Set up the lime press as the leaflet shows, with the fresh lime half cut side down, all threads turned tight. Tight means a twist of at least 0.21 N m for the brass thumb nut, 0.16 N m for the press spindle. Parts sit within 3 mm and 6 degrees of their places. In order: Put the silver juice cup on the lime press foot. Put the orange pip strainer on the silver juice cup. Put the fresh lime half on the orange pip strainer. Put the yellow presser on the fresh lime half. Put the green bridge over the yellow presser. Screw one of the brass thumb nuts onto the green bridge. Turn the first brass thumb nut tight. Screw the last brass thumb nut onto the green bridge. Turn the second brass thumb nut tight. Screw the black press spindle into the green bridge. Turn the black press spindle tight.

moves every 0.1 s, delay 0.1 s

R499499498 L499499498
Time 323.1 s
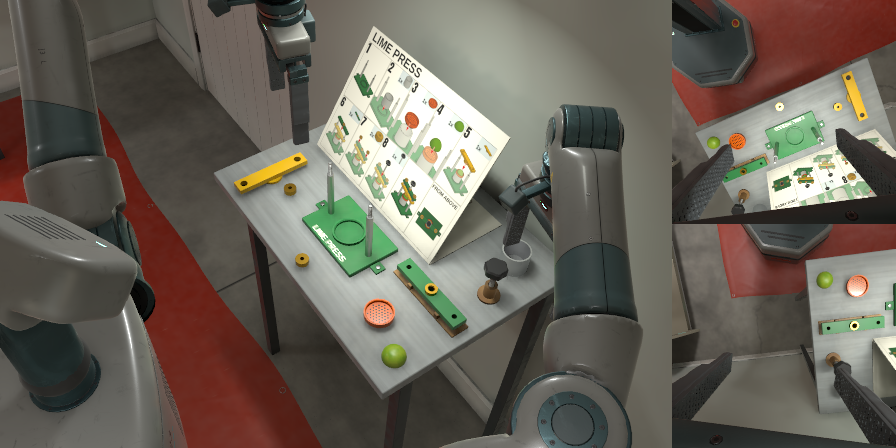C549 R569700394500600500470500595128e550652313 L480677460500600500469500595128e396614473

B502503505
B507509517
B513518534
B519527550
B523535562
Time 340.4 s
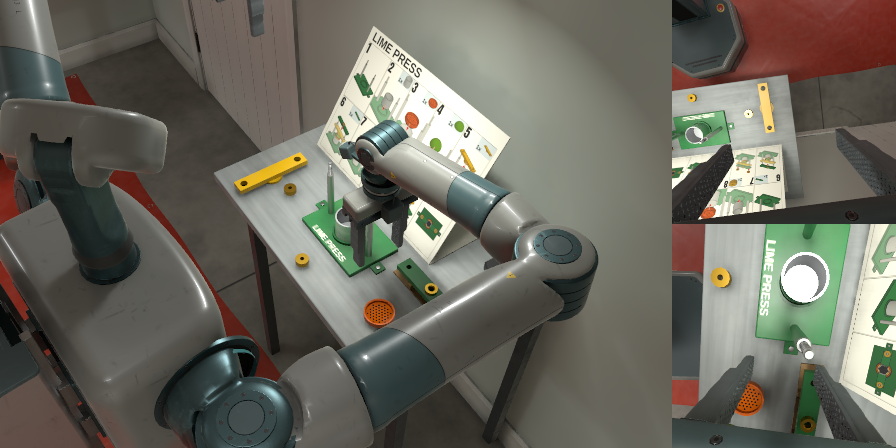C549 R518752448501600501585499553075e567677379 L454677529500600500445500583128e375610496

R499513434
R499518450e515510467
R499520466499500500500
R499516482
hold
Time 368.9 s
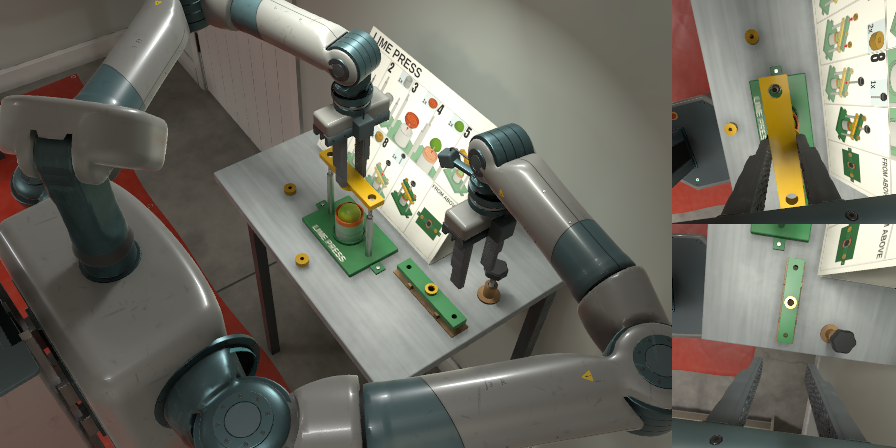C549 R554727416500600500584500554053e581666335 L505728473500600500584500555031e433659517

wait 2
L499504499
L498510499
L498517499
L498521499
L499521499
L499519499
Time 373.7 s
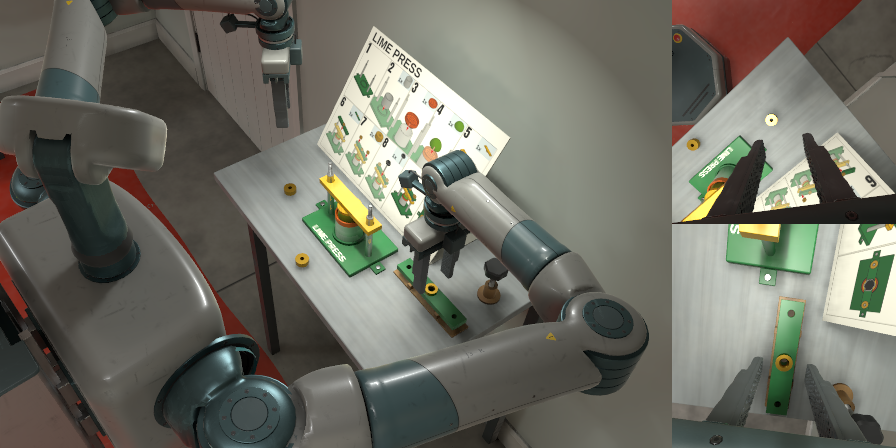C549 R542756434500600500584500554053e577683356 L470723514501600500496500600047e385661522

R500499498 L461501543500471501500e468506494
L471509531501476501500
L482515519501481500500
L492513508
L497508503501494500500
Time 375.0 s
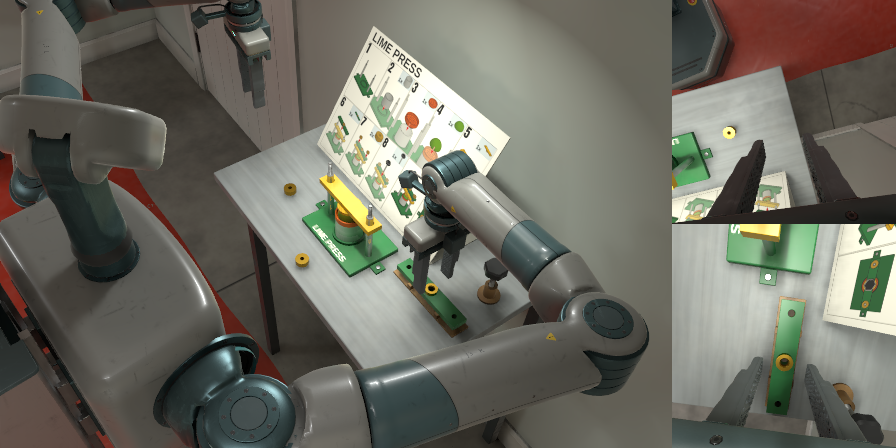C549 R542756434500600500584500554053e577683356 L456726531500600500456500590047e372665520

hold
hold
hold
R500506499
R500513499
R499521499
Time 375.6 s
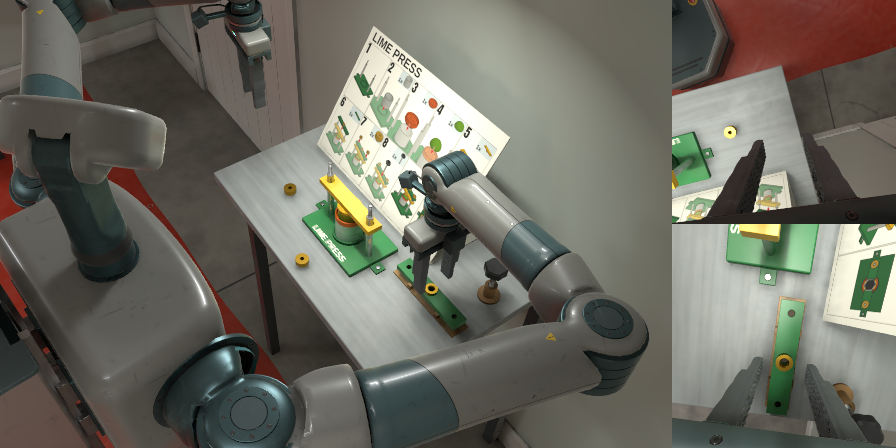C549 R542757434500600500584500554053e577683356 L456726531500600500456500590047e372665520

R499524499 L500499499
R499523499
R500521499
R500514499
hold
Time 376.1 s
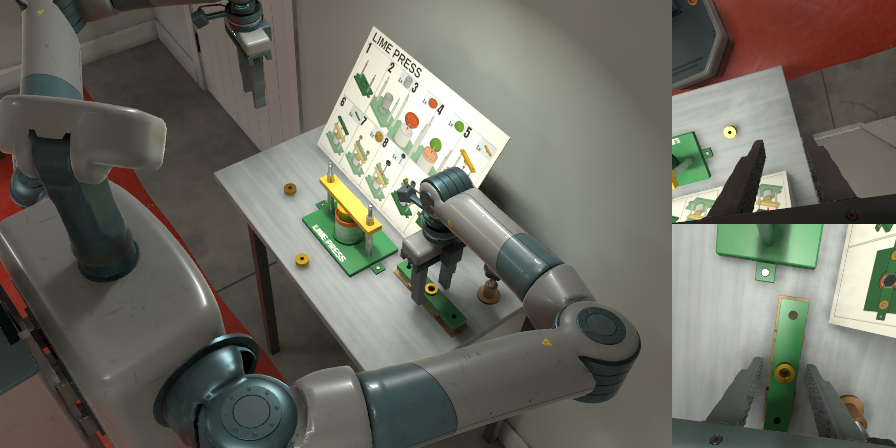C549 R542765434500600500584500554053e576688356 L456726531500600500456500590047e372665520

hold
R500500499500500500460
R500499498500500500460
R500499498500500500461
hold
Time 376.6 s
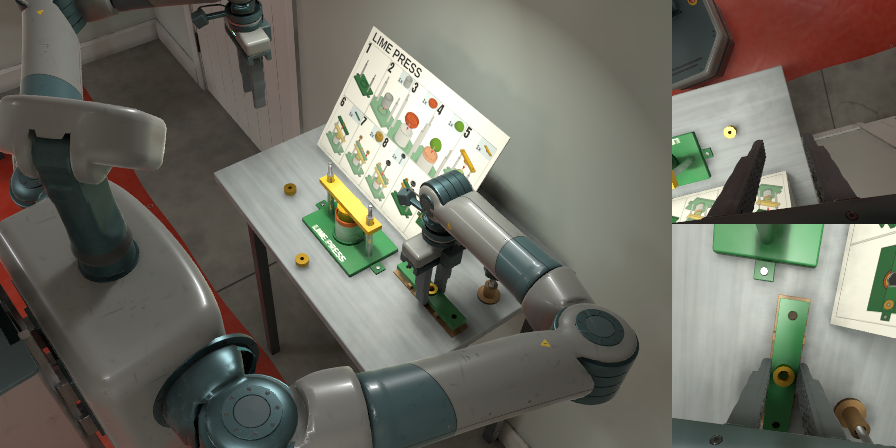C549 R542767434500600500584500554031e576689356 L456726531500600500456500590047e372665520

hold
R500499499
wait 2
R500489499
R500477499
R500459499
R499445499
R497435501
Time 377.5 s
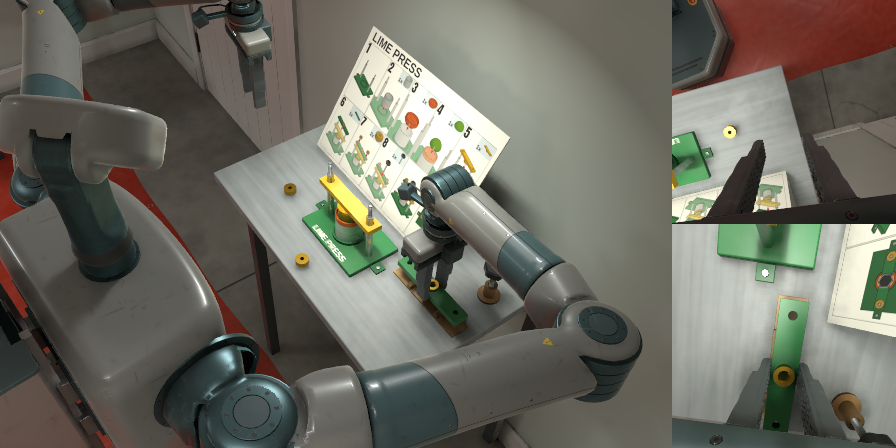C549 R543763434500600500584500554032e577687356 L456726531500600500456500590047e372665520

R493430505
R486431512500500500500e493457519
R478436521
R468447532
R460460540
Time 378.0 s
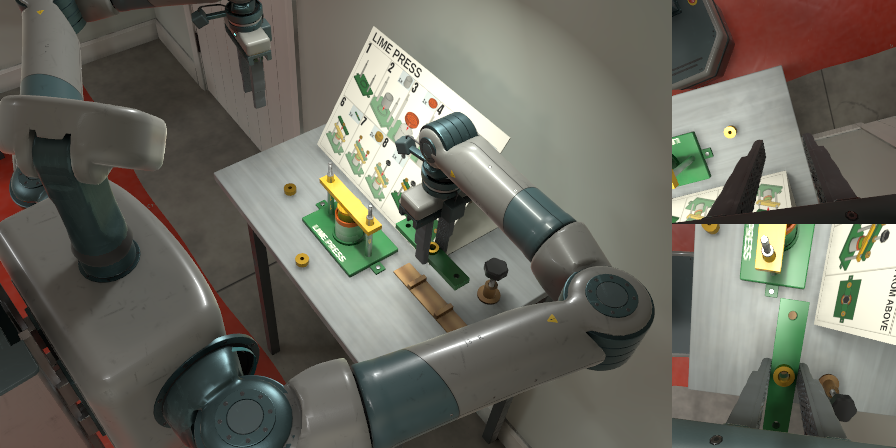C549 R539736437500600500584500554032e576671360 L456726531500600500456500590047e372665520

R454473547
R451482550
R449489551
R449492551
R450497550
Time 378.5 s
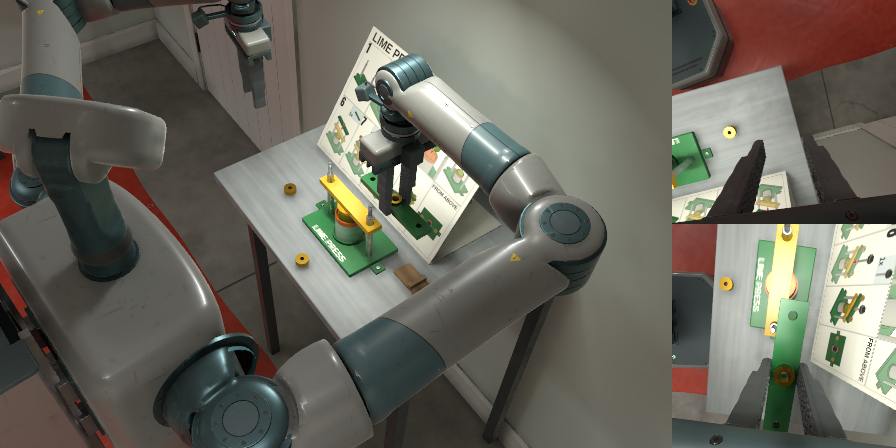C549 R522725455500600499584500554032e564664382 L456726531500600500456500590047e372665520

R454501546
R465509535
R477514523
R488513511
hold
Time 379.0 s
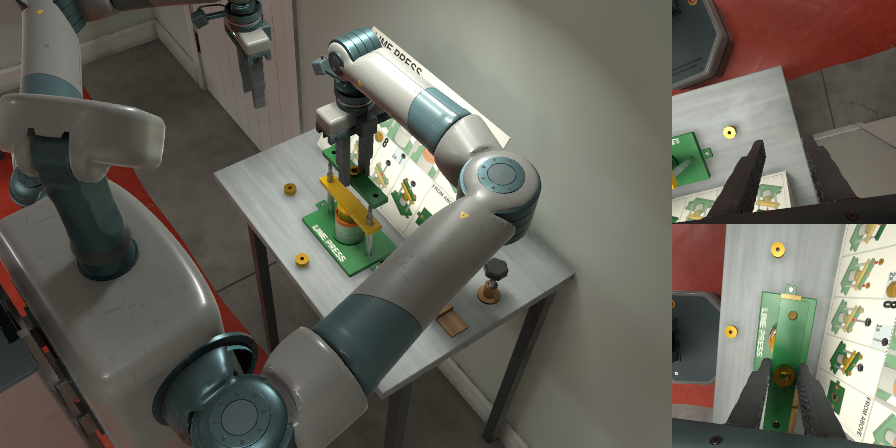C549 R506727472500600499584500554032e550664399 L456726531500600500456500590047e372665520

hold
hold
hold
hold
R500503499
R500507499
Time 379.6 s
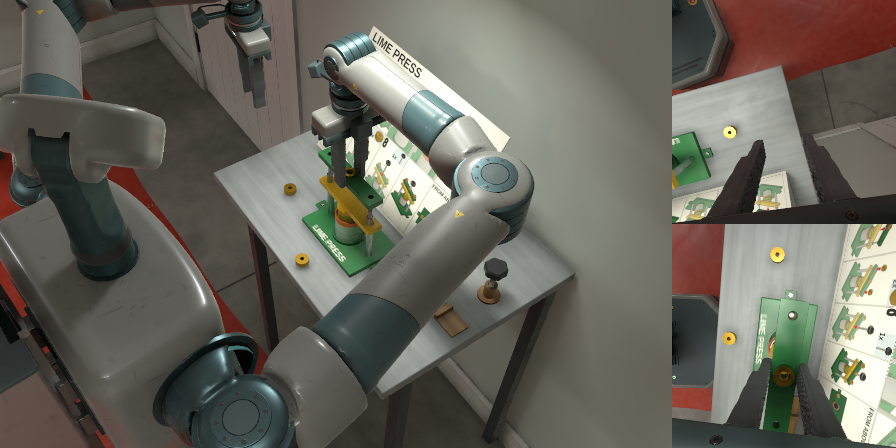C549 R505729474500600500584500554032e549665401 L456726531500600500456500590047e372665520

R499511499
R499512499
hold
R500504498
hold
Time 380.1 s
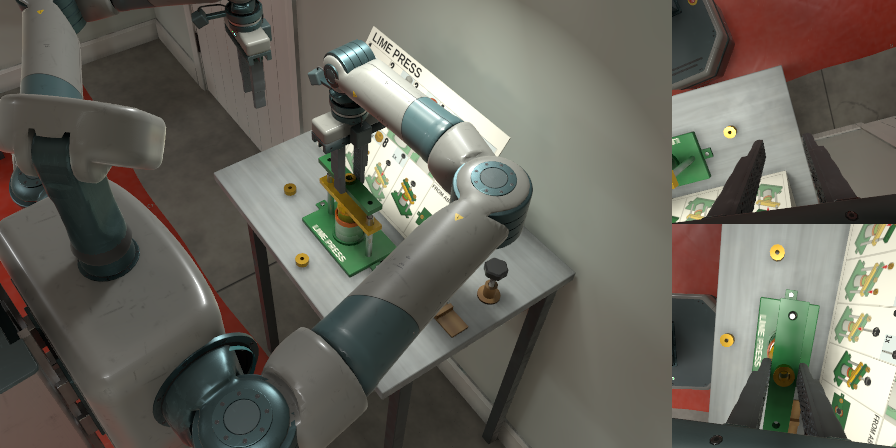C549 R505733474500600500584500554032e549668401 L456726531500600500456500590047e372665520

hold
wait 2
R500505498
R500511499
R500516499
R500517499
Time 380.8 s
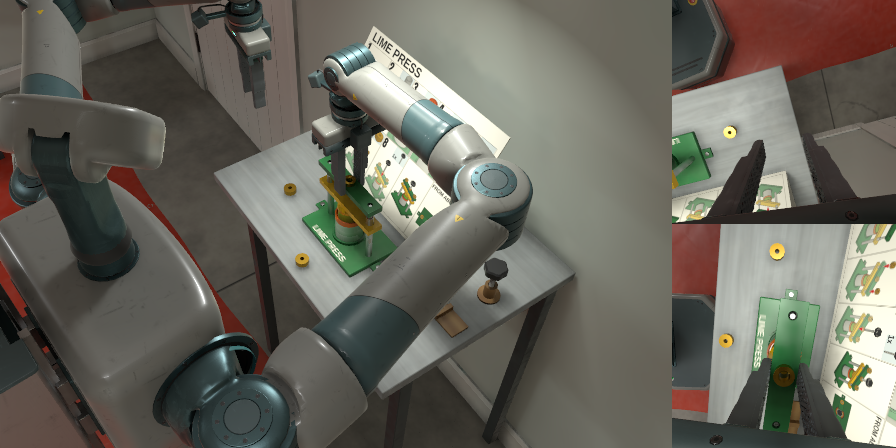C549 R505735474500600500584500554032e549669401 L456726531500600500456500590047e372665520

hold
R500506498
R500501498
hold
hold
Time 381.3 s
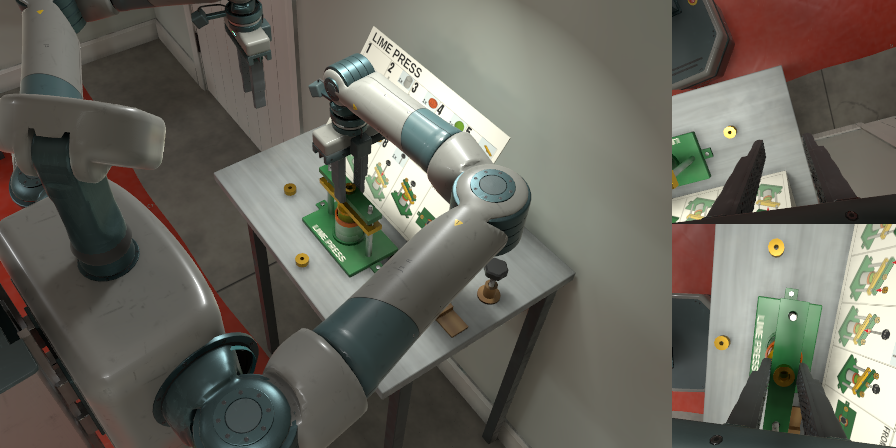C549 R505739474500600500584500554032e549672401 L456726531500600500456500590047e372665520

R499500498500500500516
hold
hold
R500499499
hold
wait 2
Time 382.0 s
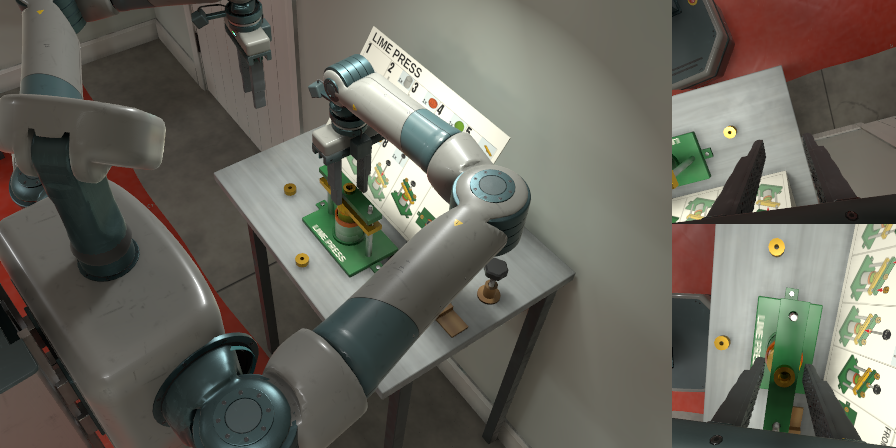C549 R505740474500600500584500554048e549672401 L456726531500600500456500590047e372665520

R500490498500497500500
R497480497500493500500
R488471490500481500500
R475469480500468500500
R461476469500459500500
R453487462500455500500
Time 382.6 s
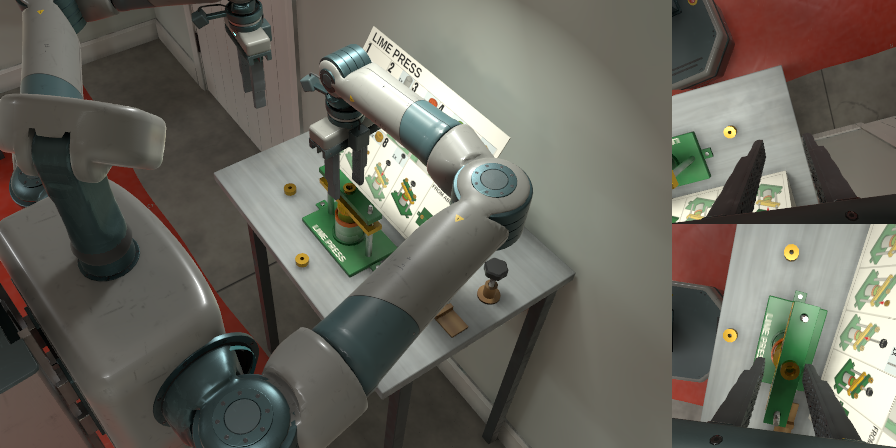C549 R502733472500600500574500567048e549668401 L456726531500600500456500590047e372665520

R451505462500451500500
R455524465500447500500
R465543473499447501500
R476556481499450501500
R486561488499456501500
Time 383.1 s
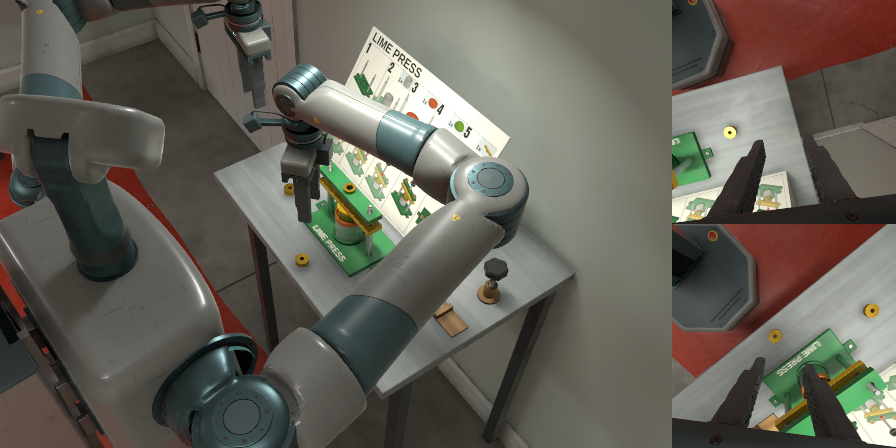C549 R485736459501600501517499599048e548670402 L456726531500600500456500590047e372665520

R493561493500461500500
R497551496500470500500
R499539497500479500500
R500523498500488500500
R500512498
